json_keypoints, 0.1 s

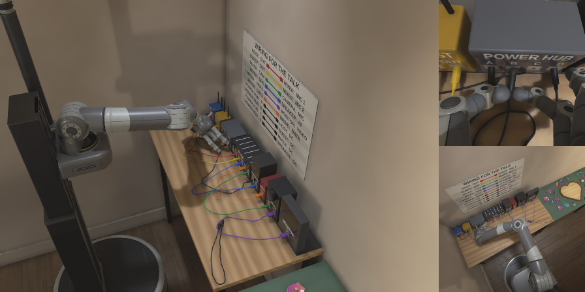R 724 243 43, 62 -5 -79, -4 -100 3, 3, tips 0 -15 160, 30 93 177, 0 11 161, -30 98 175. Base. Camera 155 -1349 1382, 26 72 -64, 94 -35 -1
{"arm": {"points": [649.8, 248.7, 137.4, 724.0, 254.6, 42.6, 723.2, 231.3, 43.3], "thumb": [0.0, -15.3, 159.7], "index": [30.3, 93.5, 176.7], "middle": [0.0, 11.3, 160.6], "ring": [-30.3, 97.9, 175.0]}, "base": [0.0, 0.0, 0.000]}

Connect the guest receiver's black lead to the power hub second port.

{"arm": {"points": [656.4, 249.5, 137.1, 730.7, 253.8, 42.5, 730.0, 233.8, 43.1], "thumb": [0.0, -5.4, 152.7], "index": [30.3, 94.2, 175.9], "middle": [0.0, -2.7, 152.6], "ring": [-30.3, 94.6, 176.6]}}
